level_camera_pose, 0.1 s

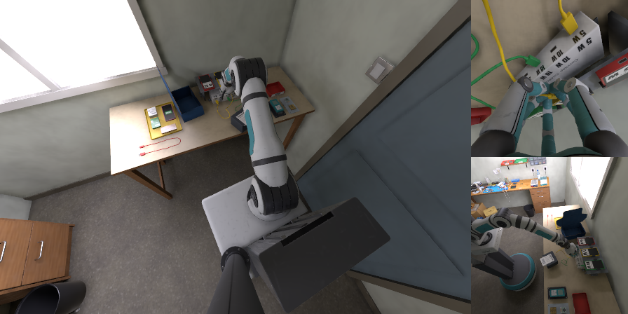R -56 747 917, -9 81 58, -17 -59 79, 12, tips 0 -11 143, 10 -4 143, 12 9 145, -12 10 145, -9 -4 143. Base. Camera 1692, 0 89 46, 100 0 0
R486687479491581558483441579012t500500500i500500500m500500500r500500500l500500500 B500500500

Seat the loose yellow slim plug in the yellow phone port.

R486687480491581558483441579000t500504498i492503495m489492493r511492492l507503496
